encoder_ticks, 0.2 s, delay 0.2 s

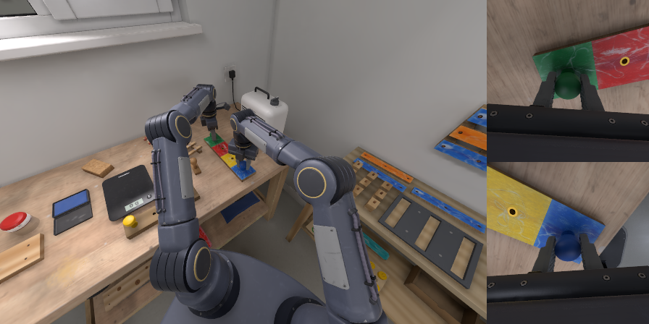R joints -44 68 11 45 -23 83 -127, 467 214 45, 0 0 -100, 3 -100 0, 32. L joints 18 46 2 46 -20 83 116, 592 436 45, 0 0 -100, -75 -66 0, 32. Torso joints 444. Base. Camera 46 33 576, 62 26 -74, 39 -92 0
1553,2825,2171,2563,1783,2995,603,32,2255,2571,2068,2566,1816,2988,3365,32,444,0,0,2048

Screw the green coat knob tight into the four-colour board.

1516,2822,2071,2564,1873,2980,1177,0,2299,2578,2180,2564,1729,3003,2785,0,443,0,0,2048
